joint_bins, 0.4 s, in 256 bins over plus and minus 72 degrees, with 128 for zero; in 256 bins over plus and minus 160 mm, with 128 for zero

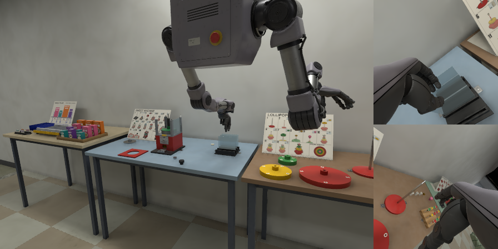R joints 5 12 122 146 92 -150, 480 -354 354, 5 -39 -92, 70 -64 31, 96, tips 15 -12 123, 26 105 124, 5 106 125, -16 106 122, -40 102 103. L joints 25 -1 59 -10 -49 14, 622 281 171, -2 0 -100, -98 -18 1, 18, tips 15 -31 124, 22 -63 125, 5 -64 125, -11 -40 66, -27 -38 59. Torso joints 694. Base. Camera -755 -440 524, 77 61 -20, 61 -79 -4

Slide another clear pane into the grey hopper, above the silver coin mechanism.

128 128 128 128 128 128 255 128 128 128 128 128 128 128 128 128 128 128 128 128 128 128 129 128 126 128 130 129 47 128 128 128 128 128 128 128 128 128 128 128 128 128 128 128 128 128 128 128
